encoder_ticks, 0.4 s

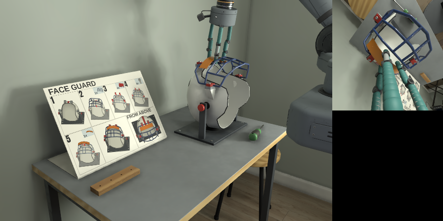R joints 64 -51 33 71 -24 77 56, 588 -260 318, 17 -8 -98, -99 0 -17, 51. Torso joints 753. Camera -15 760 472, 62 -72 -31, -76 -65 0
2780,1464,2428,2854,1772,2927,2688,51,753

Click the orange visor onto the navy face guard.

2772,1475,2444,2845,1772,2934,2682,42,753
